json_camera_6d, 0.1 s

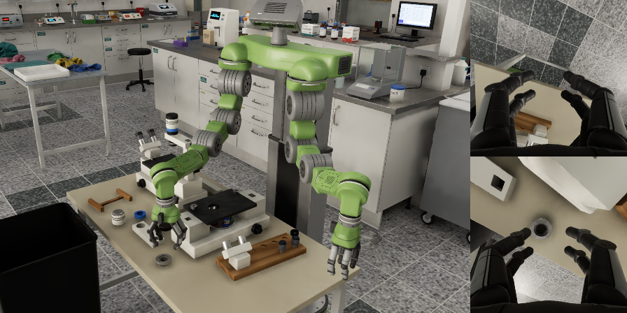R -232 294 1563, -1 92 40, 96 12 -25, 55, tips 18 -35 147, 18 35 146, -18 35 146, -18 -36 147. L 307 316 1288, -2 92 39, -54 32 -78, 45, tips 19 31 146, 18 -30 147, -18 -31 146, -18 30 147. Base. Camera 976, 2 -92 -39
{"right": {"position": [-0.232, 0.294, 1.563], "rotation": [0.271, -0.383, 0.883, 0.962, 0.115, -0.246], "gripper": 0.055, "thumb": [0.018, -0.035, 0.147], "index": [0.018, 0.035, 0.146], "middle": [-0.018, 0.035, 0.146], "ring": [-0.018, -0.036, 0.147]}, "left": {"position": [0.307, 0.316, 1.288], "rotation": [0.844, 0.227, -0.485, -0.535, 0.321, -0.781], "gripper": 0.045, "thumb": [0.019, 0.031, 0.146], "index": [0.018, -0.030, 0.147], "middle": [-0.018, -0.031, 0.146], "ring": [-0.018, 0.030, 0.147]}, "base": [0.000, 0.000, 0.000]}

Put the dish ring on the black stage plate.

{"right": {"position": [-0.250, 0.313, 1.574], "rotation": [0.108, -0.390, 0.914, 0.994, 0.053, -0.095], "gripper": 0.055, "thumb": [0.018, -0.035, 0.147], "index": [0.018, 0.036, 0.146], "middle": [-0.018, 0.036, 0.146], "ring": [-0.018, -0.036, 0.147]}, "left": {"position": [0.306, 0.316, 1.288], "rotation": [0.844, 0.226, -0.486, -0.535, 0.321, -0.781], "gripper": 0.045, "thumb": [0.019, 0.031, 0.146], "index": [0.018, -0.031, 0.147], "middle": [-0.018, -0.031, 0.146], "ring": [-0.018, 0.030, 0.147]}, "base": [0.000, 0.000, 0.000]}
